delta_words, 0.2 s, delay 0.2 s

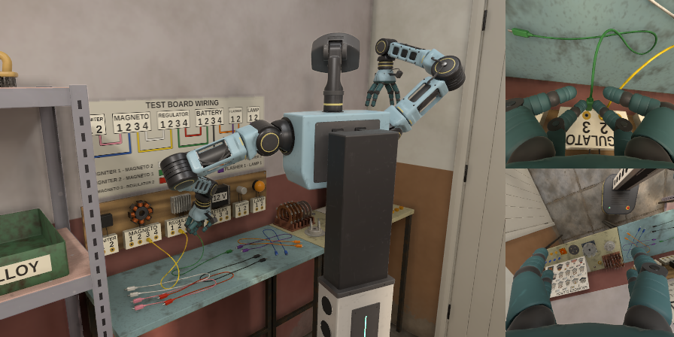R 540 67 1531, 0 100 0, -93 0 -38, 112, tips 19 -66 131, 19 66 131, -19 66 131, -19 -66 131. L -235 570 1379, -26 94 24, -68 0 -74, 29, tips 19 23 109, 19 -23 109, -19 -11 133, -19 11 133. Base. Camera 692, 0 22 98, 100 1 0

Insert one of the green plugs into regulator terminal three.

R right 0 L left 11 up 3 away 12 cw 1 open 1t500501500i500499500m500517493r500482492 B500500500
